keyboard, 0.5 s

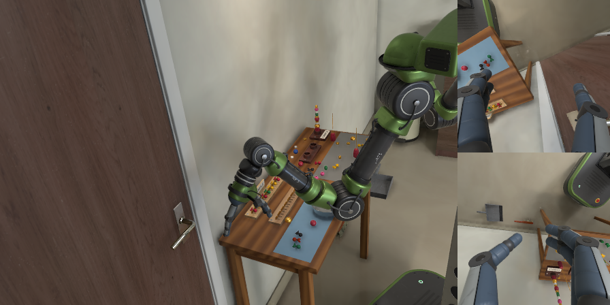R 710 843 1828, 0 100 -1, -30 0 -95, 37, tips 0 -28 145, 12 27 147, -12 27 147. L -67 843 989, 0 100 0, -87 0 -49, 126, tips 0 75 145, 12 -74 147, -12 -74 147. Base. Camera 1880, -8 51 86, 99 15 0

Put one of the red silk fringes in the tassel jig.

R> s1 L> s1 B 9 -4 4.0
